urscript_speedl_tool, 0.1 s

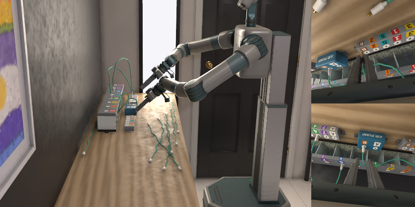R -84 653 2546, -72 69 -1, 1 0 -100, 22. L -106 741 2337, -66 71 24, -33 1 -94, 10. Base. Camera 827, 0 29 96, 100 -1 0

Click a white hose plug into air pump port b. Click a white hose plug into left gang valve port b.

speedl(in_tool([0.000, -0.003, 0.002, 0.00, 0.00, 0.00]), a=5) # right
rq_move(211) # right
speedl(in_tool([-0.063, 0.018, 0.107, -0.02, -0.02, -0.07]), a=5) # left
rq_move(254) # left
set_base([0.000, 0.000, 0.00])
